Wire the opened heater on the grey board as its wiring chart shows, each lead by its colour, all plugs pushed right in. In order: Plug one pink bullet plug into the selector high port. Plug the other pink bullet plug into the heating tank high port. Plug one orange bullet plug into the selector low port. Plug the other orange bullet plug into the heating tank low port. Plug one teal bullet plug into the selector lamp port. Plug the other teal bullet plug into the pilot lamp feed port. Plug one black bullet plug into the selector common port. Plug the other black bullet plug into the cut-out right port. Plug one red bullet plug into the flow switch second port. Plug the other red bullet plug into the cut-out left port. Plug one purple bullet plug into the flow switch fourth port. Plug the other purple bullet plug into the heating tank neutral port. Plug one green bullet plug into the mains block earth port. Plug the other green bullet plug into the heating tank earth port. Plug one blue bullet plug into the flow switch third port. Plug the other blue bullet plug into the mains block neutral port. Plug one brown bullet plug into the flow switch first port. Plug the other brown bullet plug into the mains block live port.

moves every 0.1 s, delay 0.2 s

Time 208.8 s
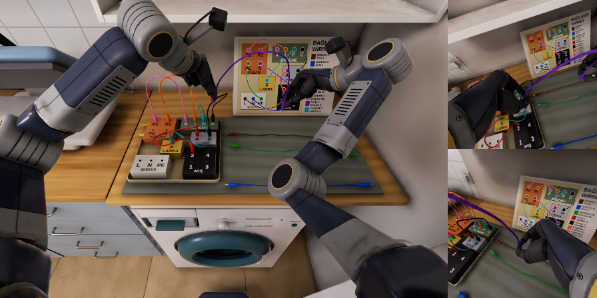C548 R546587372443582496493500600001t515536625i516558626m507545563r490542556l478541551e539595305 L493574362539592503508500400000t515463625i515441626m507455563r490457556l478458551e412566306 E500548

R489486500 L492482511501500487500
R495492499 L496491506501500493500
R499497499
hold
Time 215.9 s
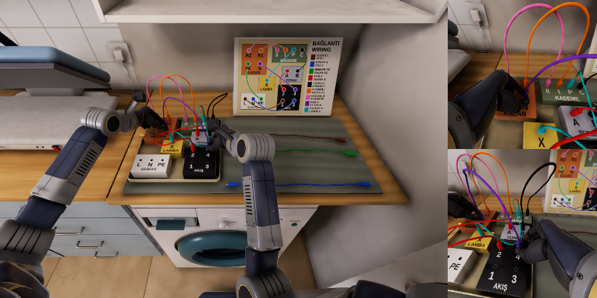C548 R489621359441579515518495598000t517538624i516558626m507545563r490543556l478542551e521626261 L447621384556580522534502406000t517461624i516441626m507455563r490457556l478458551e400606278 E500548

L501499499500500500500
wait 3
Rt500519493i504479492 L501500499t501481493i504520492
Rt500503499i501496499 L501501498t500497499i501504499
R501500499t500499500i499501500 Lt500501500i499499500
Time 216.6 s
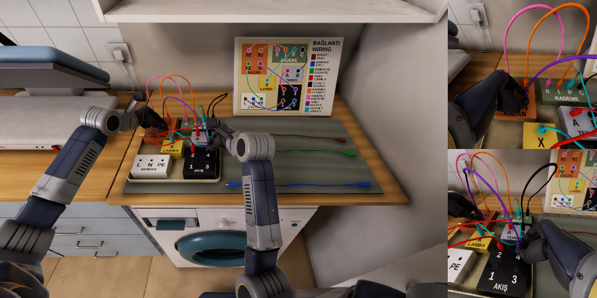C548 R489621358441580514518496598000t516538624i516558626m507545563r490543556l478542551e520626260 L447621384556580522534502406000t516461624i516441626m507455563r490457556l478458551e400606277 E500548

R501499500t500498500i497502500 L502500499t500502500i499498500
R502499500t500497500i499503500 Lt500504500i499497500
R503498499t500494500i499506499m500500502r500499501l500499501 L500498499t499507500i499495499m500500502r500501501l500501501
R510493499t499492500i499506499m500501504r500499502l500499504 L496492496t499508500i499494499m500499504r500503503
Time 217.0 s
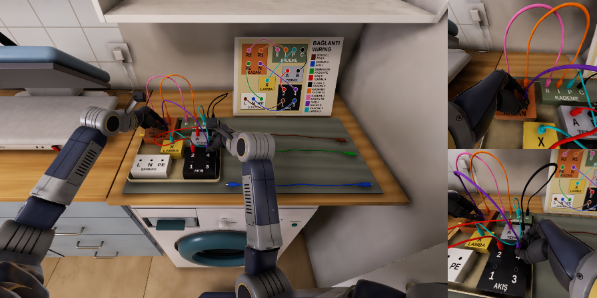C548 R489621358441580514518496598002t516536624i516560627m507545563r490543556l478542551e520625260 L447621383556580522534502406001t516463624i516439627m507455563r490457556l478458551e400606277 E500548

R519488499t499495500i499504499m500499507r500498506l500499503 L493484492t499506500i499497499m500501506r500500505l501502505
R532488500499501496500m500497506r500499504l501499506 L499475482500502503500i500500499m500503506r500501504l501501504
R543491501498501491500i500499500m500498505l501499504 L508469472499504506500i500502500m499502505r500500507
R549495502497501488500i500499500m500499504r500498503l501499504 L518470468499505509500m499500505r500501505l501502503e489485502
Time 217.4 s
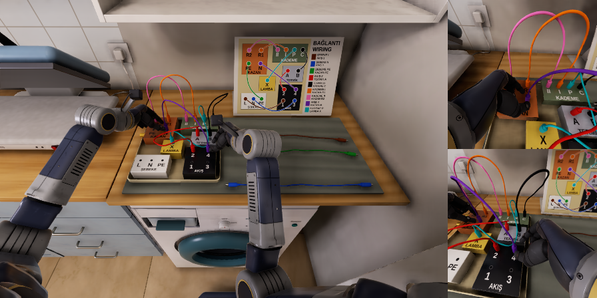C548 R493618358441580514518496598013t515528624i515566626m507545567r490541558l478540554e521625262 L445618382556580522534502406012t515471624i515433625m507455567r490459558l478460553e399605276 E500548

R550498503496501485500r500498503 L527473466499506512500r500500504l501501503e490481508
R550500504496501483500r500499503 L533478466499506514500m500500502r500500502e495480514
R550502504496502483500m499501502r500500502l500500501 L537482467498507514500m500500501l500500501e500479520
R550502503495502483500 L540486469498508515500m500500501l500500501e506476527
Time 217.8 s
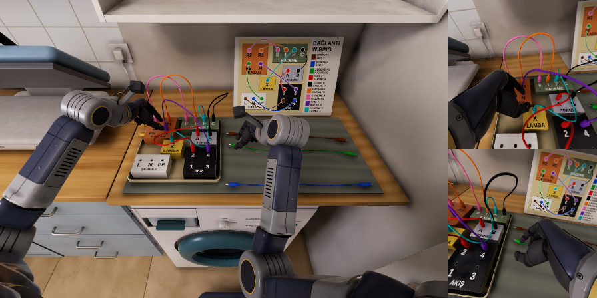C548 R512616359454588512519497598011t515528624i515566626m507543572r490540562l479539558e522623270 L450607371548586518528504404012t515472624i515434626m506457572r490460565l479461557e394599276 E500548

R550502502495501482500r500501501 L543492472498508516500l500500501e512475532
R550502503496501482500r500501501 L544497477499508516500e519475535
R551503503496502482500r500501501 L543501482499508515500e525477535
R550503502496502483500 L542506489498508515500e532478535
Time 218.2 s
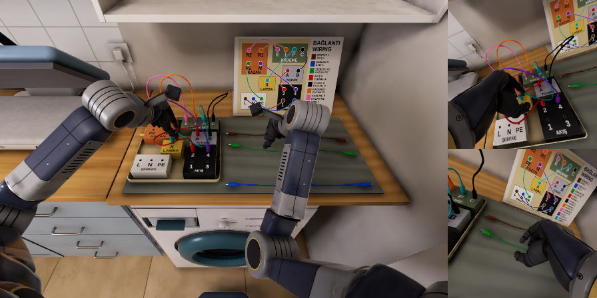C548 R538617361483598505521499598012t515528624i515566626m506543574r490539565l478539560e527620278 L467600355527596512515508401012t515472624i515434626m506457574r490460566l479462559e397589287 E500548

R549502501496502483500 L540509494498508515500e536480532
R550501501495501483500 L532509498499506513500
R550501501496501483500 L522509501500504509500
R549502501496502483500 L516508502500504507500
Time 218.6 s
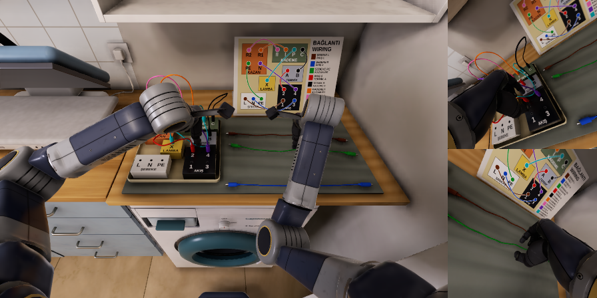C548 R561619362509600498523500597012t515528624i515566626m506544574r490540566l478539560e533619283 L485603350505600508501508400012t515472624i515434626m506457574r490460566l479461559e410579302 E500548

R548502501496502483500 L515508504499504507500
R549502501497501484500 L521513511499505510500
R549504500497501485500 L527519519499507513500
R546505500497501488500 L527524526499507514500e538493512
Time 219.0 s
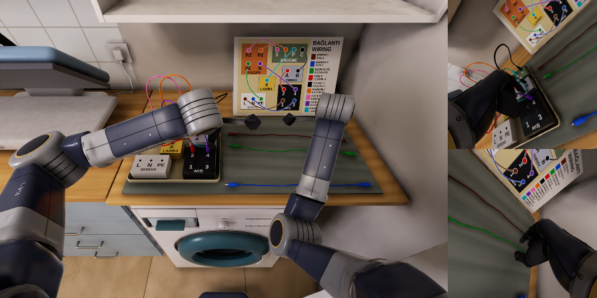C548 R581620363531595491525501597012t515528624i515566626m506544574r490540566l478539560e540619286 L492606351493600507494507400012t515472624i515434626m506457574r490460566l479461559e420577308 E500548

R540507500498501492500 L523525532500507514500e540492510
R527508500 L516523532500506512500
R515509499 L509520529500505509500
R506505499 L503516521
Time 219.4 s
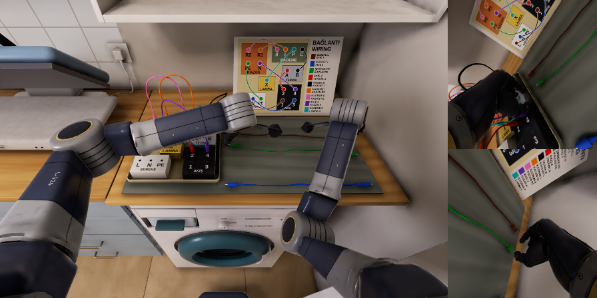C548 R605622363550585485527501596012t515528624i515566626m506544574r490540566l478539560e547619287 L503617363471596507482501402012t515472624i515434626m506457574r490460566l479461559e436573313 E500548

L499512513501501501500
L498507505
hold
L499499499
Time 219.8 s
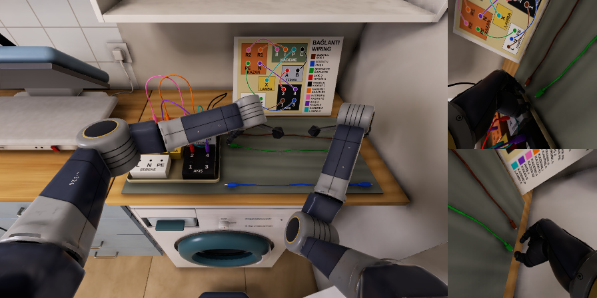C548 R609625363551585485527500596012t515528624i515566626m506544574r490540566l478539560e549620286 L505624373463593508478499402012t515472624i515434626m506457574r490460566l479461559e444574314 E500548

hold
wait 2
L498500499
R498499499
L498500499
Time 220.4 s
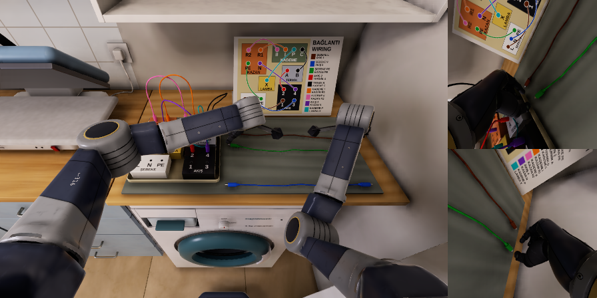C548 R609625363551585486527500596012t515528624i515566626m506544574r490540566l478539560e549620286 L505625373463593508478500402012t515472624i515434626m506457574r490460566l479461559e444575314 E500548

hold
hold
hold
R498505499499500493500
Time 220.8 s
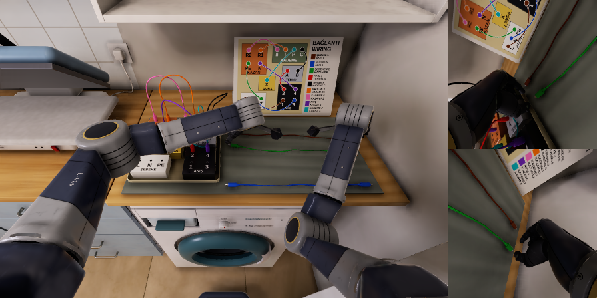C548 R609625363551585486527500596012t515528624i515566626m506544574r490540566l478539560e549620286 L505625373463593508478500402012t515472624i515434626m506457574r490460566l479461559e444575314 E500548

R497512499497499487500
R496516499495499484500
R497517499495500483500
R497517499496500485500
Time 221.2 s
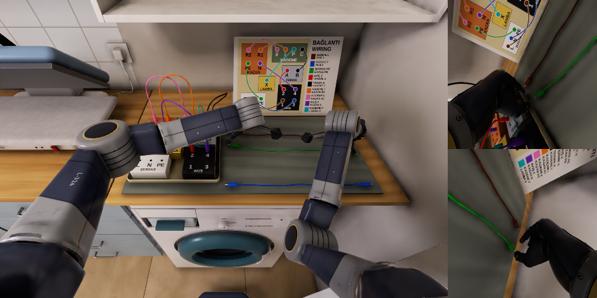C548 R609628363561577483526500596012t515528624i515566626m506544574r490540566l478539560e548622283 L505625373463593508478500402012t515472624i515434626m506457574r490460566l479461559e444575314 E500548

R498514499497500488500
R499508499499500493500
hold
hold
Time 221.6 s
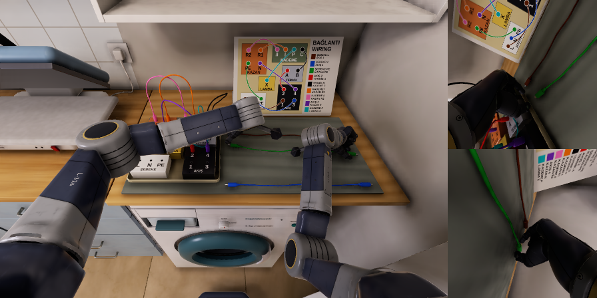C548 R609634363576562479526500596012t515528624i515566626m506544574r490540566l478539560e548626277 L505625373463593508478500402012t515472624i515434626m506457574r490460566l479461559e444575314 E500548

hold
Rt501505500i501494500
hold
Ri501493500
Rt500505500i501491499
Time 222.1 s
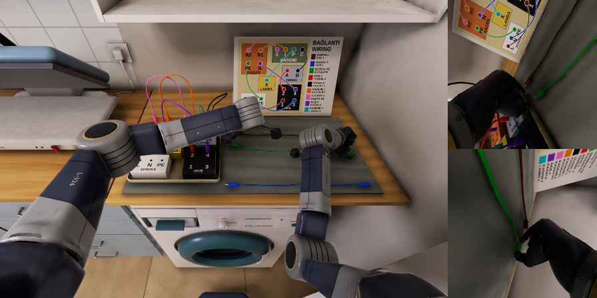C548 R609634363577561479526499596011t514528624i515565626m506544574r490540566l478539560e548626276 L505625373463593508478500402012t515472624i515434626m506457574r490460566l479461559e444575314 E500548

Rt500505500i501491499
Ri501490499
Rt501500500i501491499
Rt501509497i502487496m500500499r500500499l501500499
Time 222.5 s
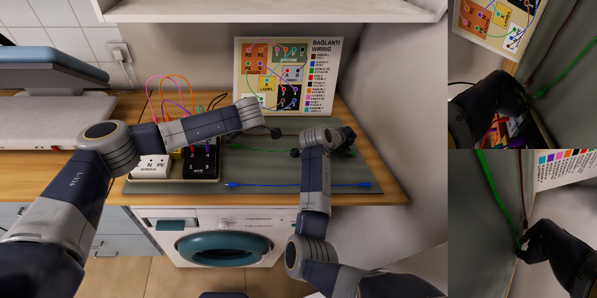C548 R608634363577561480526499597003t515534625i515560627m506544575r490540566l478539560e548626276 L505625373463593508478500402012t515472624i515434626m506457574r490460566l479461559e444575314 E500548

Rt502519493i504479491m500500497r500500497l501500497
Rt503527488i505473486
R499497498499500502500t503525490m500500497r500500497 L504497498
R496489498500500503500t503524490i505471487m500500497r500500497l501500497e495496507 L511493496
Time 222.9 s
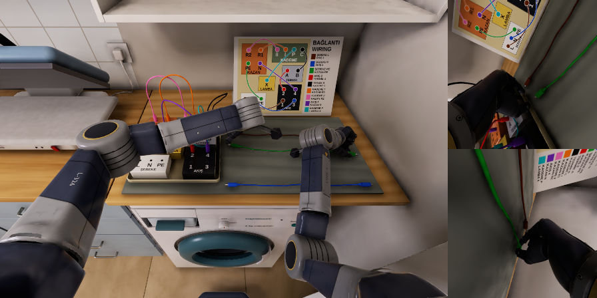C548 R608634363577561480526499597001t515535624i516558627m506544574r490540565l479539559e548626276 L505625373463593508478500402012t515472624i515434626m506457574r490460566l479461559e444575314 E500548

R496485499501499505500t503521492i504475489m500500497 L515492495
R496488500501499506500t502514495i502483493m501500497r500500497 L513494496
R497492499501499509500t502512496i502486495m501500497r500501497l500500498 L509499497
R496492499502498512500m500500497l500500498 L505506498
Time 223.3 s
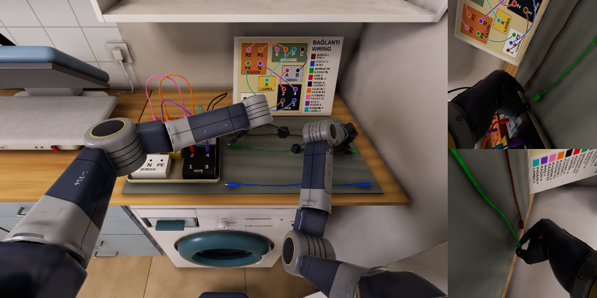C548 R607630363573565481525500597000t514536624i516557626m506544569r490540561l479539555e546625278 L510623372463593508478500402012t515472624i515434626m506457574r490460566l479461559e448574314 E500548

R497492499503497514500m500500497r500501498 L502508499
R498492499503497515500m500500497r500501498l500501498
R498492498503497516500
R499493498503497517500m500501498
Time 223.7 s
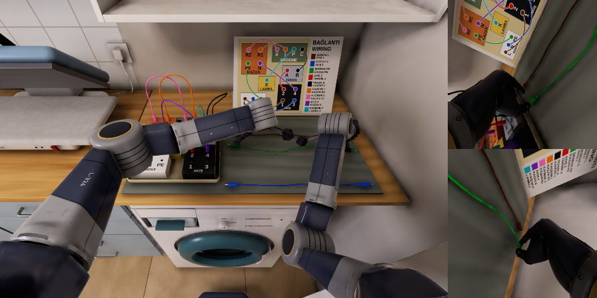C548 R605628363560579486522501598000t515535624i516558626m506544566r490541558l479539553e546623281 L512625372463593508478500402012t515472624i515434626m506457574r490460566l479461559e451575314 E500548

R500494498503497517500m500501498r499501499l500501499
R500494498503496517500
R501494497503496517500
R501495497503497516500
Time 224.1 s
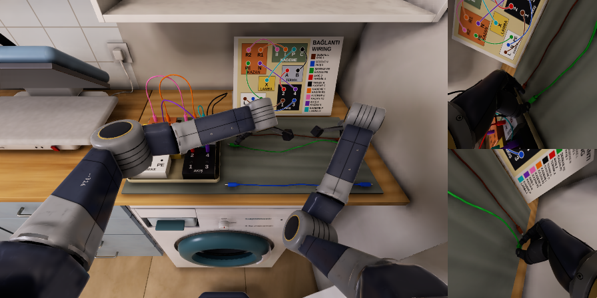C548 R604626363541591491517502598001t515535624i516558626m507545564r490542557l479540551e548619287 L512625372463593508478500402012t515472624i515434626m506457574r490460566l479461559e451575314 E500548

R500495498503497515500
R499495498503497514500
R500496498502498510500
hold
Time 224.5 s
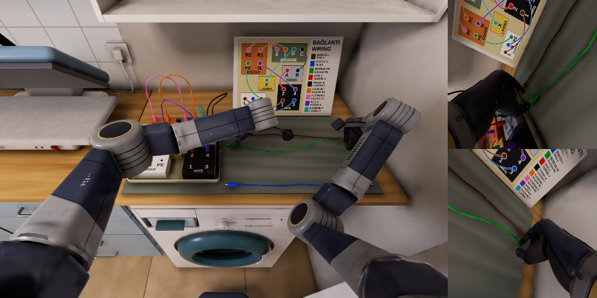C548 R604624363518598497511501599001t515535624i516558626m507545563r490542556l478541551e551615292 L512625372463593508478500402012t515472624i515434626m506457574r490460566l479461559e451575314 E500548

hold
hold
hold
L499503499501501504500e508496501
L500506498502501509500
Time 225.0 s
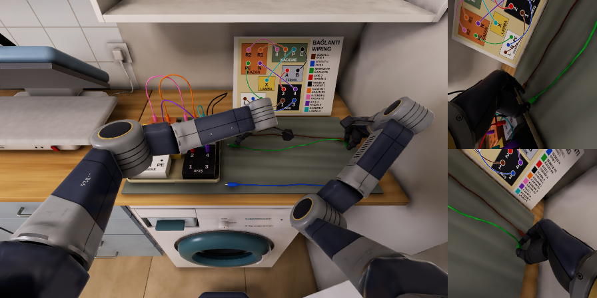C548 R604624363509600499509500600001t515535624i516558626m507545563r490542556l478541551e553613293 L512625372463593508478500402012t515472624i515434626m506457574r490460566l479461559e451575314 E500548

L500507498503500512500
L500509499504500514500
L500510499504501515500
L500510498504501515500
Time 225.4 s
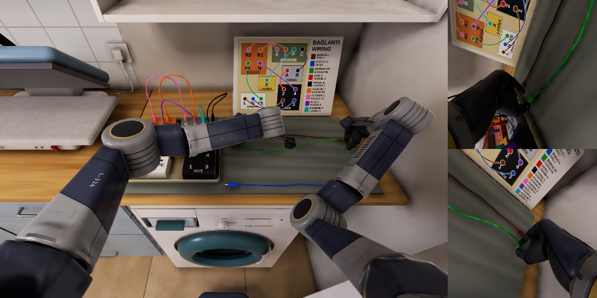C548 R604624363509600499509500600001t515535624i516558626m507545563r490542556l478541551e553614293 L512628372450586511477500403012t515472624i515434626m506457574r490460566l479461559e456574314 E500548

L500511498504500515500
L500512499504500514500
L500510499503501512500
L500508498503500510500
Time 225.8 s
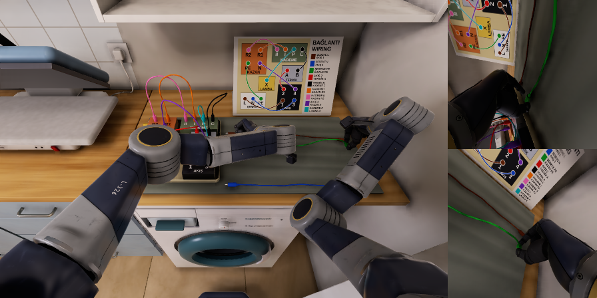C548 R604624363509600499509500600001t515535624i516558626m507545563r490542556l478541551e553613293 L512632372432571516477500403012t515472624i515434626m506457574r490460566l479461559e467576311 E500548

L499504498502500506500
hold
L498502499t501500500
hold
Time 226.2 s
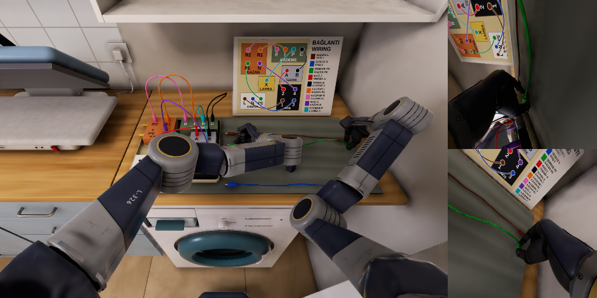C548 R604624363509600499509500600001t515535624i516558626m507545563r490542556l478541551e552614293 L511634372423561519476500403011t514472624i515434626m506457574r490460566l479461559e474578308 E500548

Lt501496500i501505500
Lt501495500i501506500
Rt503512496r500501500l500501500
Lt501495500i501508499
Lt501495500i501509499
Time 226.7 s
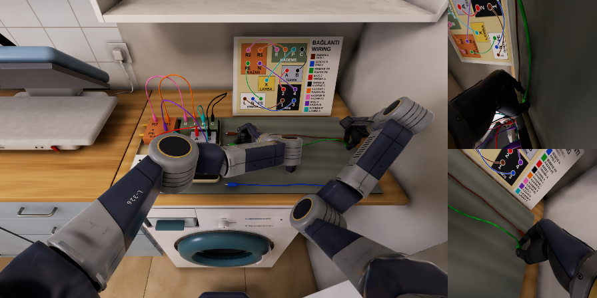C548 R604624363509600499509500600001t515535624i516558626m507545563r490542556l478541551e552614293 L512634372423561519476501403009t514470624i515435626m506457574r490460566l479461559e475578308 E500548

hold
Lt500495500i501509499
Lt500495500i501510499
Lt501500500i501511499
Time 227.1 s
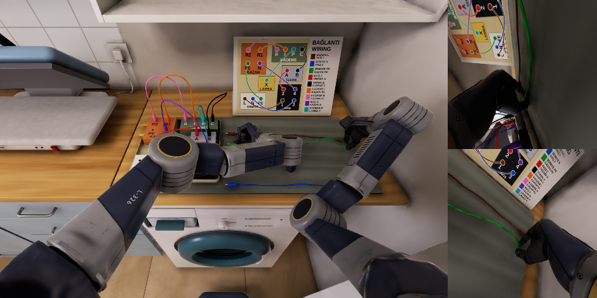C548 R604624363509600499509500600001t516535624i516557626m507545563r490543556l478542551e552614293 L512634372423561520476501403003t515465625i515438627m506457574r490460566l479461559e475578308 E500548

Lt501494498i502511497
Lt502484494i503520492m500500497r500500498l500499498
Lt504473489i505525488r500500497l501500497
R497499499 Lt504472488i505527487m500500497
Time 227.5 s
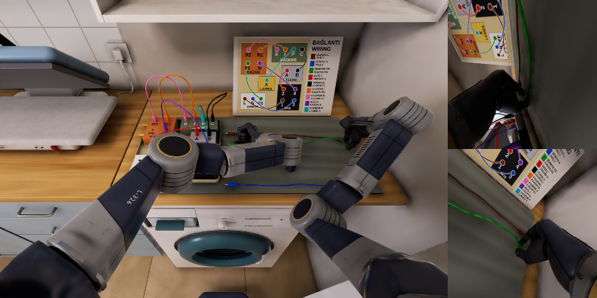C548 R604624363509600499509500600001t516535624i516557626m507545563r490543556l478542551e552614293 L512634372423561520476501403001t514465625i516442627m506457574r490460566l479461559e475578308 E500548

R492497500500500501500 Lt504473488i506530486m500500497r500500497l501499497
R487495501500500503500 L497501497t504474489i506531486m500500497r500500497l500500498
R485494501500500503500 L496493495499499498500m500500497l500500498
R485494501500500503500t500513496 L495482493498499495500m500500497r500500497l500500498
